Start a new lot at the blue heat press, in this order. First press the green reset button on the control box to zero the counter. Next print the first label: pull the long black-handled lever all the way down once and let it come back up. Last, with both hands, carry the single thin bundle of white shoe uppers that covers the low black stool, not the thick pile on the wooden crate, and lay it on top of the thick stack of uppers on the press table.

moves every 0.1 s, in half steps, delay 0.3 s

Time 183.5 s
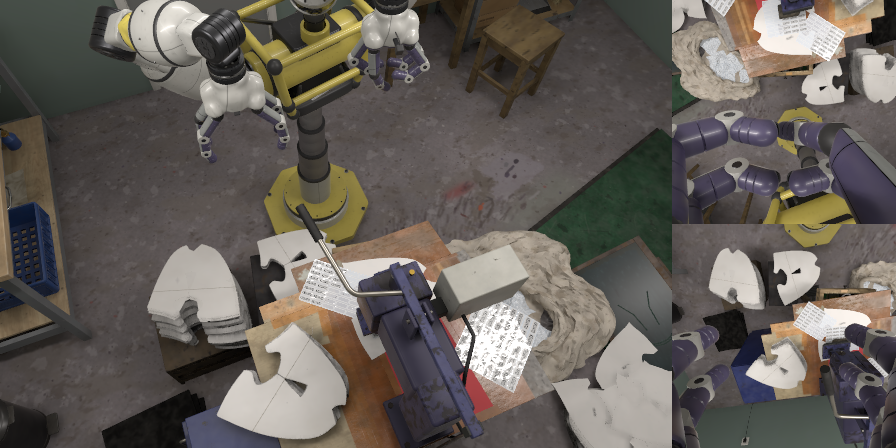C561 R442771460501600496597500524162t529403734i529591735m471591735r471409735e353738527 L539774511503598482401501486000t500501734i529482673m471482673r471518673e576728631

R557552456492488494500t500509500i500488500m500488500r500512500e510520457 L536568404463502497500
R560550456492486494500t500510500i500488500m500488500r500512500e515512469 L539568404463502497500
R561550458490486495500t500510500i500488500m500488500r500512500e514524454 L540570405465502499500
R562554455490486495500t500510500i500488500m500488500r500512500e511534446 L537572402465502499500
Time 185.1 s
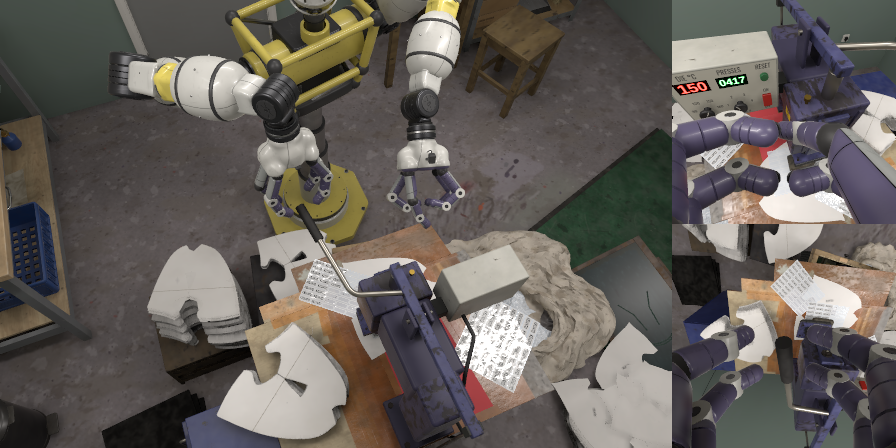C561 R475800435509598482588500547062t529452733i529540733m471540733r471460733e365750501 L568828431507554416400499491000t500500735i529482673m471482673r471518673e587742610

L515514477490498498500e553532479
R503500500t500499500 L509504489e542522491
Le523510499
L497498500500500500500
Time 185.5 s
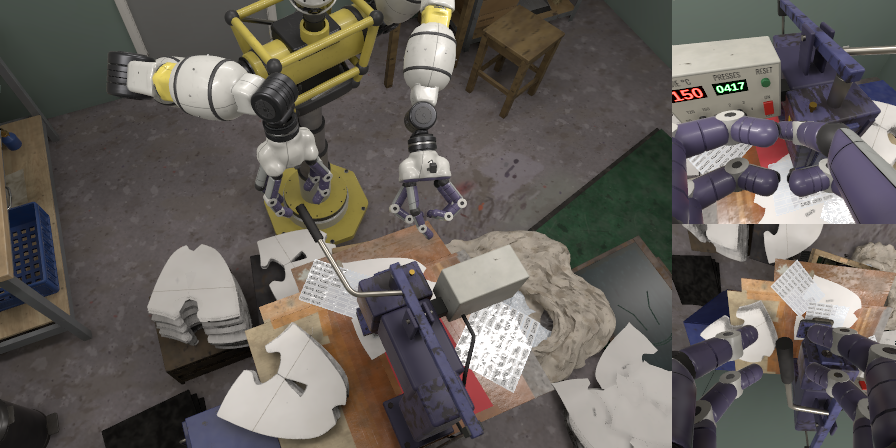C561 R474800436510598482588500547066t529454735i529545735m471545735r471455735e364750501 L570833425507549413400499491000t500500735i529482673m471482673r471518673e580743605

hold
hold
hold
R505508496504500502500 L505500488e523516490
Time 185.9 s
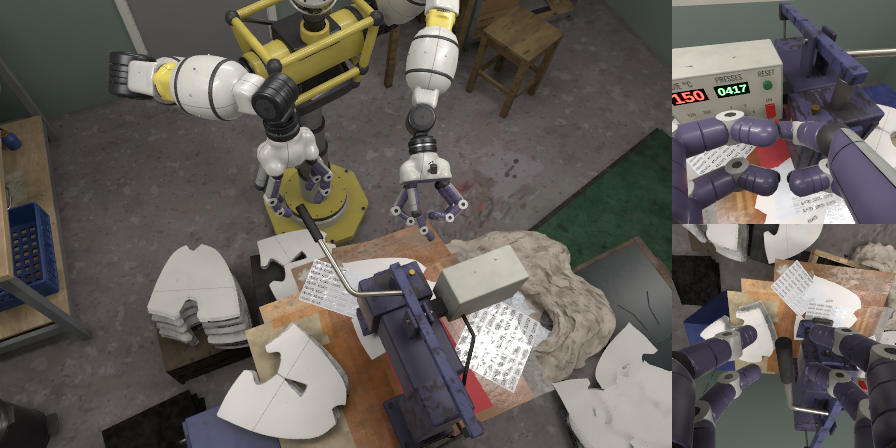C561 R474800436509598482588500547068t529453735i529546735m471546735r471454735e365750501 L570833424508547412400500491000t500500735i529482673m471482673r471518673e585746604

R508518488508500503500 L512502471e543532479
R518534474515500508500 L527508445e560556462
R521544466519500510500 L533510427e575580449
R524550466519500510500 L534508426498502501500e576590448
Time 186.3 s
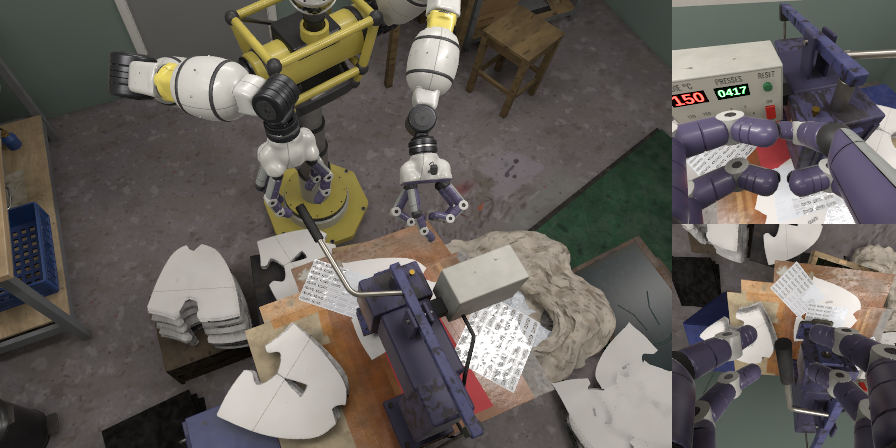C561 R474800436509598484588500547068t529453735i529546735m471546735r471454735e366750500 L571833423508547412400500491000t500500735i529482673m471482673r471518673e586747603

R521552469516500510500 L532504433e568590453
R513550481 L524498448e551574464
R508548488503500503500e506526474 L519496460e525550474
R502546490e490534469 L511494472e507526484
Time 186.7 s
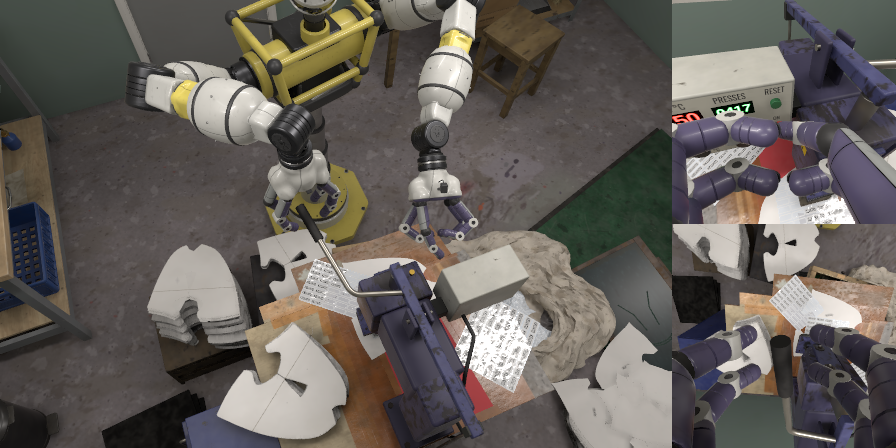C561 R479810430502600497588499547068t529453735i529546735m471546735r471454735e377752493 L577835409508549413400500491000t500500735i529482673m471482673r471518673e598761593

R504548489e487532472 L506498482
R505546490e489520483 L503500495
R506546492e491516489 L501500507
R504546489e492516488 L488500532t501501501
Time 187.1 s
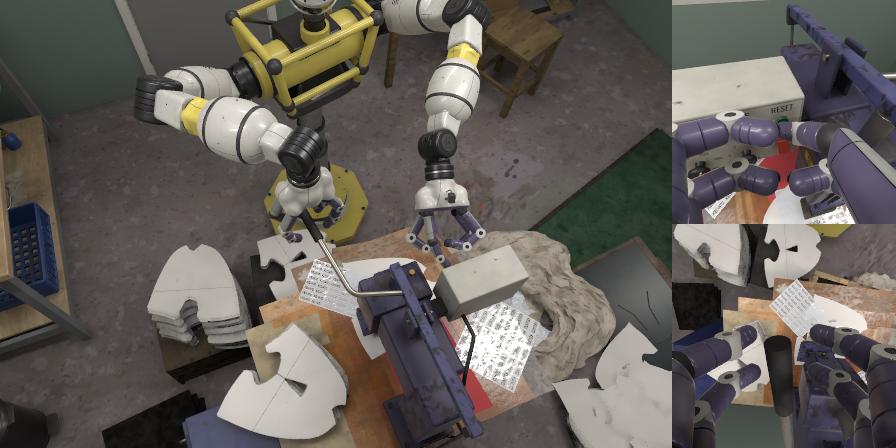C561 R480820427500600500588500547068t529453735i529546735m471546735r471454735e382758487 L580835402507548413400500492000t500498734i529482673m471482673r471518673e605773587

R504546489e494516487 L474500562
R503544492e495516488 L465494585
R503540495e495514491 L466494595
R505532493 L464496599
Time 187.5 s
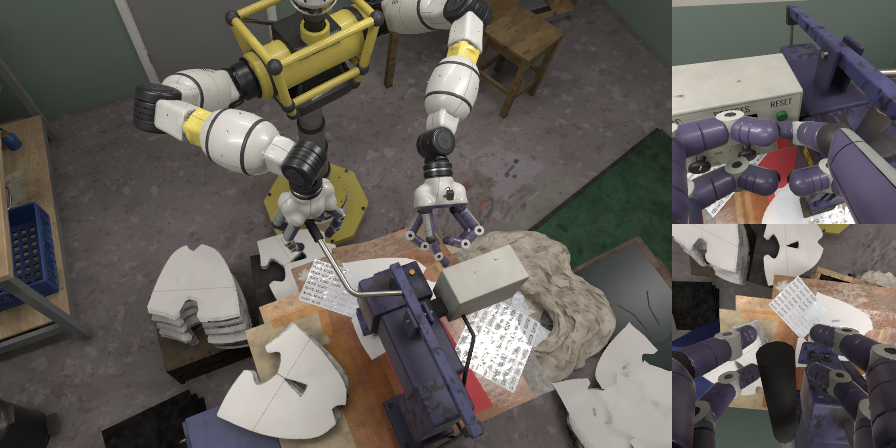C561 R481830424500600500588500547068t529453735i529546735m471546735r471454735e380762483 L578835406507547412400500492000t500500735i529482673m471482673r471518673e605770589

R503522495 L461494599
L466494584e512464551
R500502500 L477496562e501470538
L488500532
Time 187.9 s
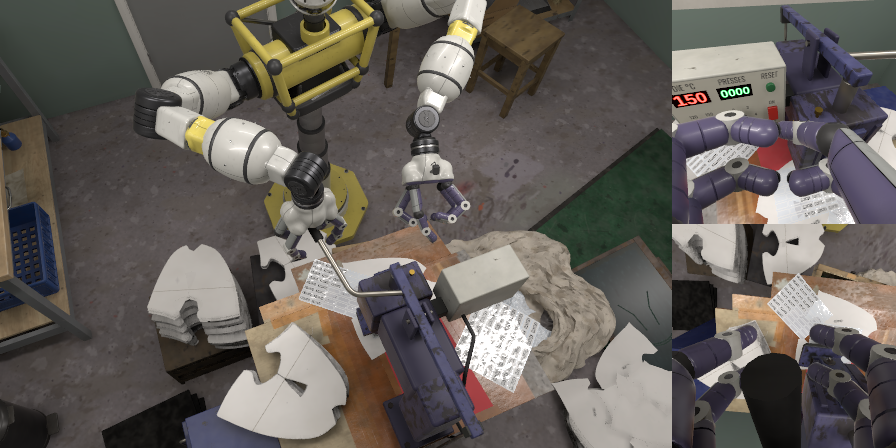C561 R482838423500600500588500547068t529453735i529546735m471546735r471454735e380764481 L571833426508545411400500491000t500500735i529482673m471482673r471518673e609760602

hold
L500502500
hold
hold
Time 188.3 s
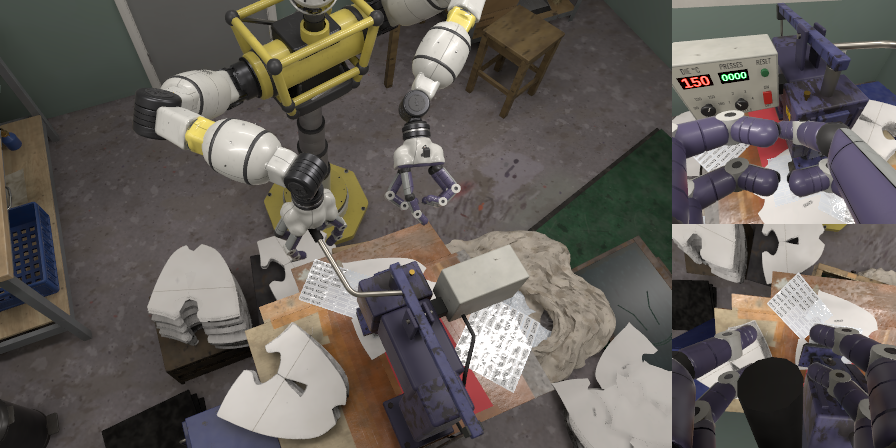C561 R482839423500600500588500547068t529453735i529546735m471546735r471454735e380765481 L566832437508546411400500491000t500500735i529482673m471482673r471518673e612755610

hold
R500510500
R500524500 L500500500
R498542501
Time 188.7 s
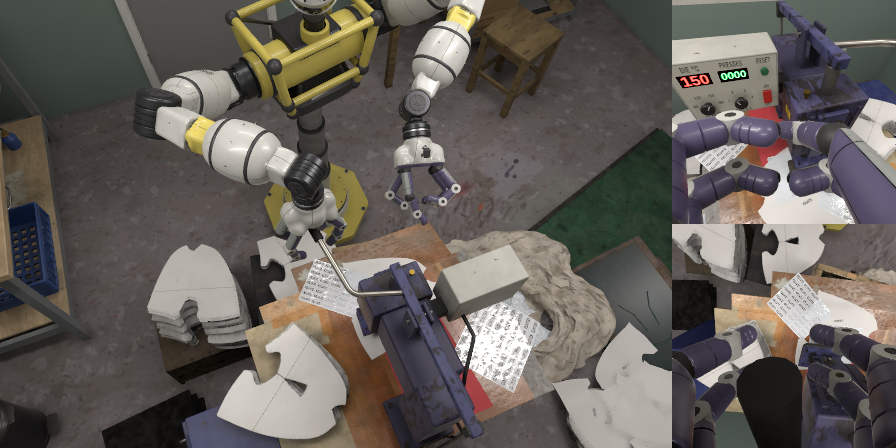C561 R482839423500600500588500547068t529453735i529546735m471546735r471454735e380765481 L566832437507547412400500491000t500500735i529482673m471482673r471518673e612755610

R498558501e487520488
R498568504e484524485
R497584503e484526485
R498590501e483526486
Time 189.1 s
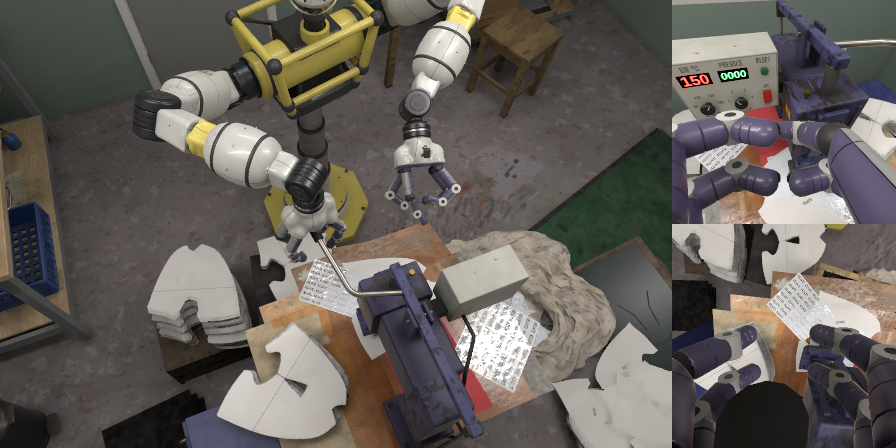C561 R482844423500600500588500547068t529453735i529546735m471546735r471454735e379766480 L566832437507547412400500492000t500500735i529482673m471482673r471518673e612755610

R499586498
R499570498
R497556497
R499542496
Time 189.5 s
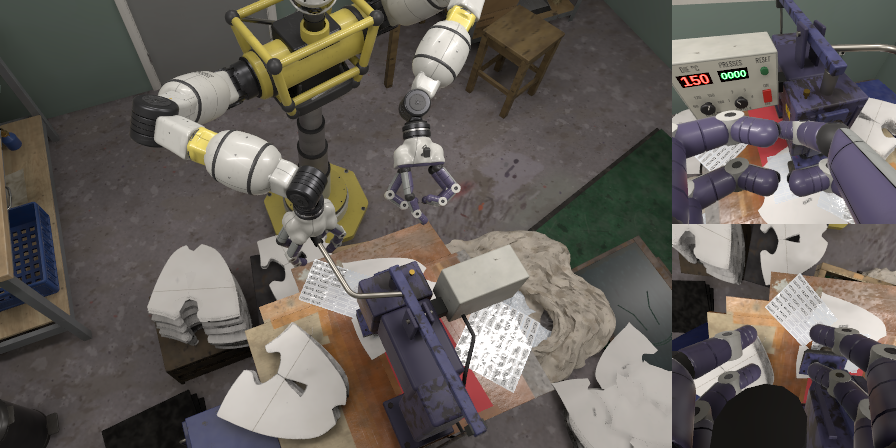C561 R482855425500600500588500547068t529453735i529546735m471546735r471454735e377769478 L566832438507547412400500492000t500500735i529482673m471482673r471518673e612755610

hold
hold
Lt500501500i500500501m500500501r500500501
Lt504517506i500495518m500495518r500505518
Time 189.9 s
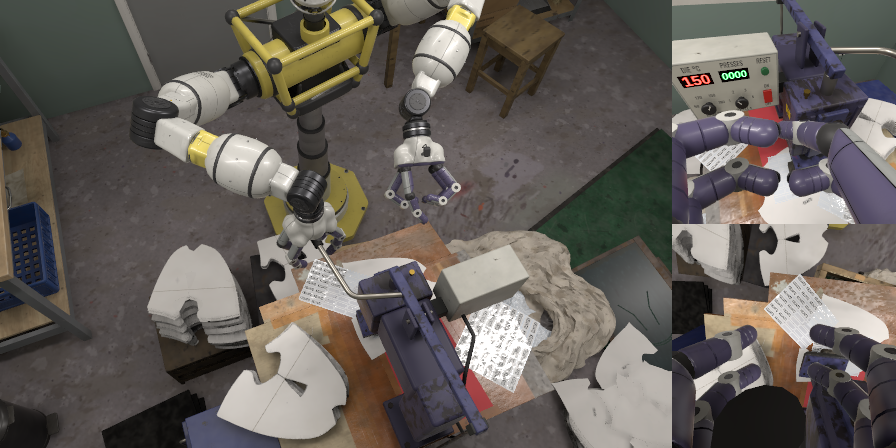C561 R482859425500600501588500547068t529453735i529546735m471546735r471454735e377771477 L566832438508547412400500491000t500500735i529482673m471482673r471518673e612755610

Lt511548512i500469549m500469549r500531549
Lt518585506i500428558m500428558r500572558
Lt521584497i500412538m500412538r500588538
Lt516562489i500437511r500563511
Lt509532490m500472498
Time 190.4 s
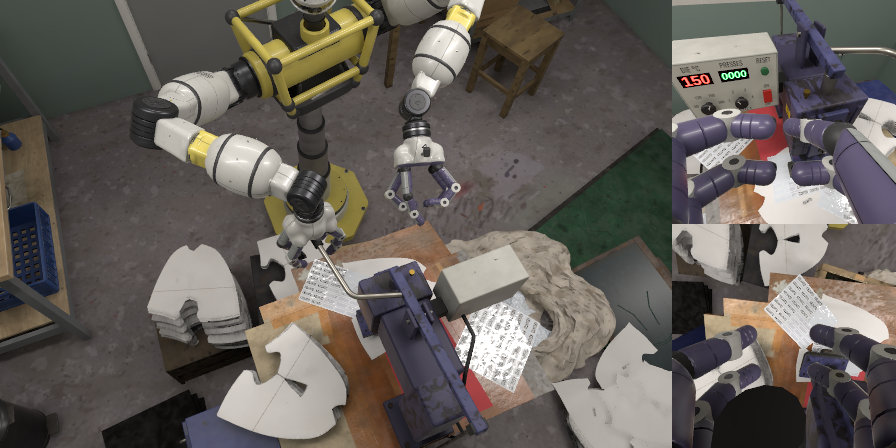C561 R482859425500600501588500547068t529453735i529546735m471546735r471454735e377771477 L566832438507547412400500491022t505521742i529474697m471474698r471527698e612755610

Lt505514494i500491498m500491498r500508498
Lm500496499r500504499
hold
hold
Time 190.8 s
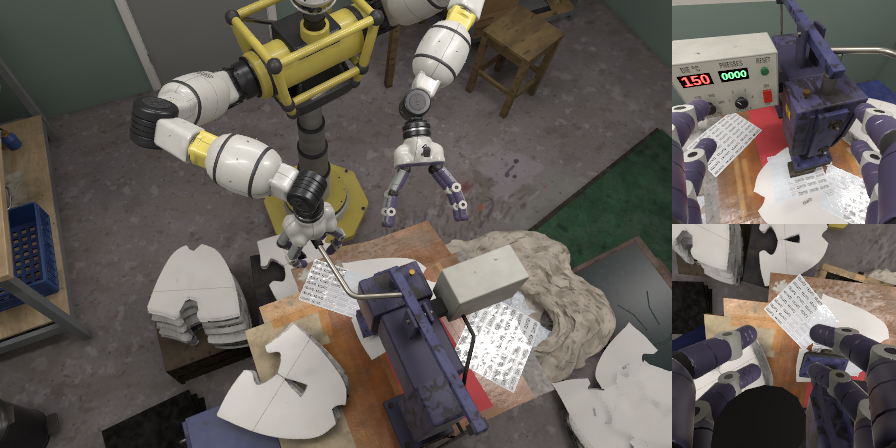C561 R482859425500600501588500547068t529453735i529546735m471546735r471454735e377771477 L566832438507547412400500492199t527612737i529387735m471387736r471613735e612755610

hold
hold
hold
hold
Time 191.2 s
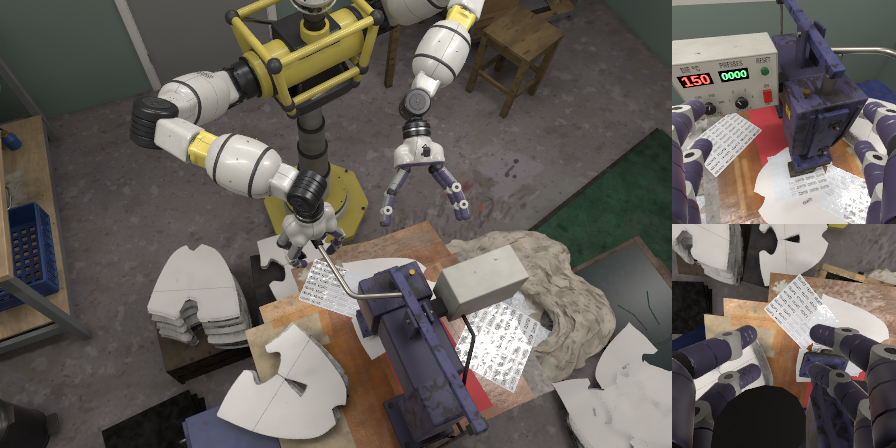C561 R482859425500600500588500547068t529453735i529546735m471546735r471454735e377771477 L566832438507547412400500491202t530617734i529383734m471383735r471617735e612755610

hold
hold
R499516493 L514514507504494507500t500487500i500512500m500512500r500488500
R501488492e500496503 L527528519509486516500
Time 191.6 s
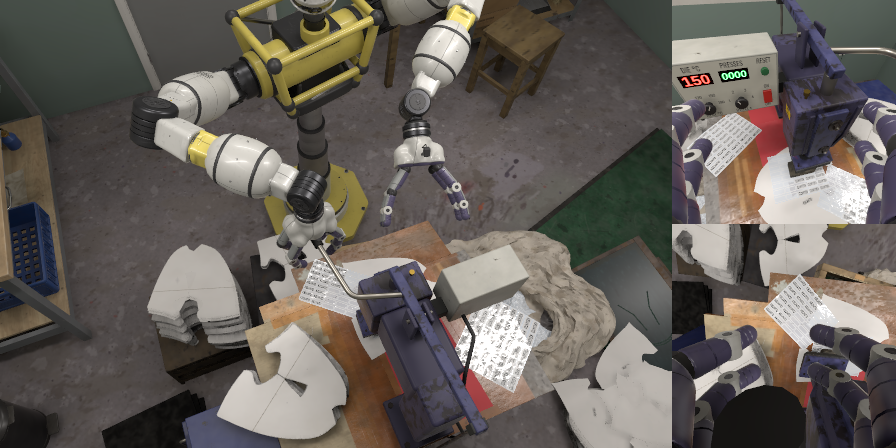C561 R482859425500600501588500547068t529453735i529546735m471546735r471454735e377771477 L566832438508547412400500491202t530617734i529383734m471383735r471617734e612755610

R502460490e502490506 L544544536513478528500t500489500i500511500m500511500r500489500
R502438490e509486508 L553554550519474534500t500494500i500511500m500510500r500489500
R501430492e513480512 L552566561523472539500t500495500i500511500m500511500r500489500
R500428497e506480516 L550574565525472539500t500495500i500511500m500511500r500489500
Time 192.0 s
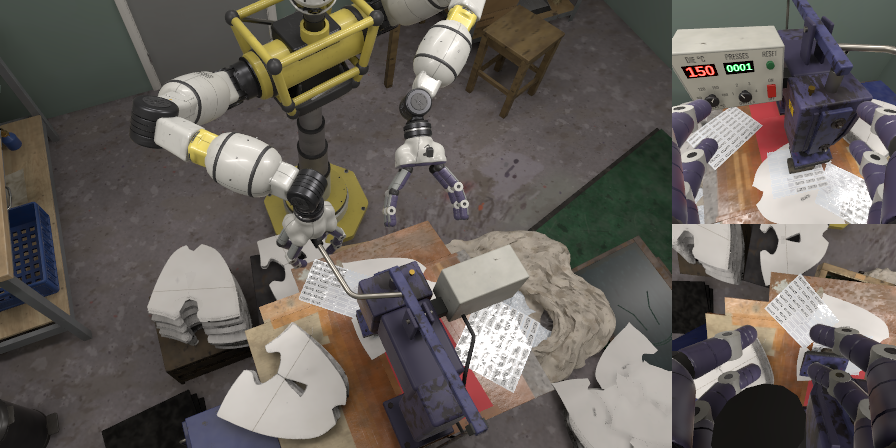C561 R482856425500600500588500547068t529453735i529546735m471546735r471454735e377769478 L569834440509549414401495487187t530606735i529394735m471394735r471606735e613755611

R487452522e482482518 L541580570527474538500t500493500i500511500m500511500r500489500
R470474552e450486524 L535582572528474536500t500492500i500511500m500511500r500489500
R451490587e419490532 L528584576531474536500t500492500i500511500m500511500r500489500
R438496609500500497500e399500536 L524588577532476538500t500492500i500511500m500511500r500489500
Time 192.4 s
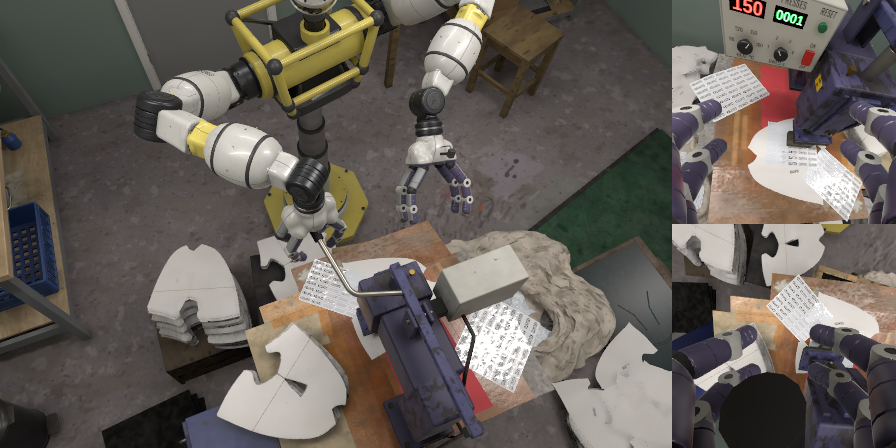C561 R482841423499600502588500547068t529453735i529546735m471546735r471454735e380766480 L580848452510563423411472465166t530599735i529406735m471406735r471594735e622758617

R427508618512500492500e380528526 L519592581532476538500t500492500i500512500m500511500r500489500
R423520613527498485500e373562511 L515590582533478535500t500491500i500512500m500511500r500488500
R427534605540494476500e375582504 L508592580534478534500t500491500i500512500m500511500r500488500
R437542601548490473500e385574517 L504592578534480537500t500490500i500512500m500512500r500488500
